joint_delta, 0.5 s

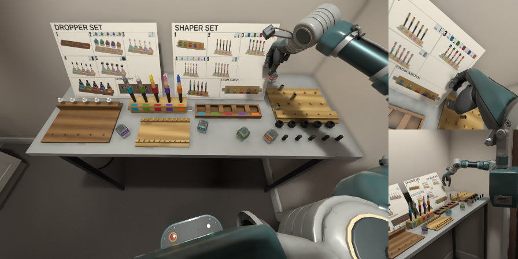R joints 87 79 -81 98 65 -67 43, 561 -441 165, 2 0 -100, 93 -35 2, 27, tips 14 26 125, 24 68 125, 7 68 126, -10 40 66, -21 39 60. Torso joints 647. Base. Camera 121 -23 536, 53 -14 -83, -25 -97 0

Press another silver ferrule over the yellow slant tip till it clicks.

R428502472313580654329499t500500500i500500500m500500500l501500499 T502 B500500500
